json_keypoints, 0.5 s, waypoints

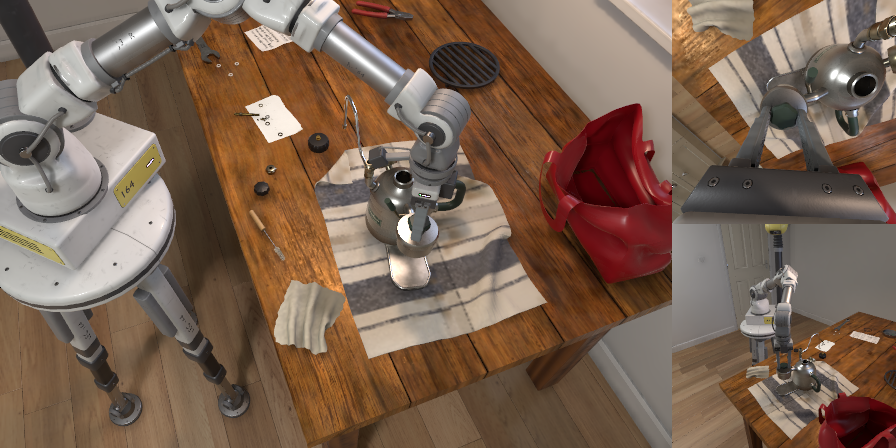R 587 209 164, 0 0 -100, -15 99 0, 38. Camera 679 -339 932, -24 52 -82, 91 41 0
{"arm": {"points": [586.6, 209.4, 284.3, 591.1, 180.3, 164.4, 582.3, 237.7, 164.2]}}

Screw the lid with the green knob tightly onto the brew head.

{"arm": {"points": [586.3, 210.5, 277.5, 574.0, 189.3, 157.6, 598.5, 230.7, 157.4]}}
